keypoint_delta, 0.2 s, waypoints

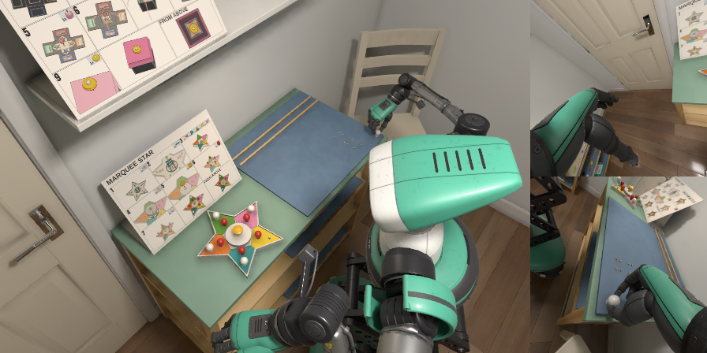R 450 1120 1130, 0 100 0, -89 0 -46, 9, tips 15 28 124, 16 61 125, 7 44 71, -10 40 63, -21 39 57. L -23 731 207, 0 100 0, 100 0 -4, 96, tips 15 12 123, 21 -106 124, 4 -106 125, -13 -107 122, -28 -104 102. Base. Camera 1158, 0 78 62, 100 0 0

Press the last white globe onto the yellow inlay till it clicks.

R500499500492501496508501504t501513497i502489497m500500498r500500498l501501497 L500500500 B500500500
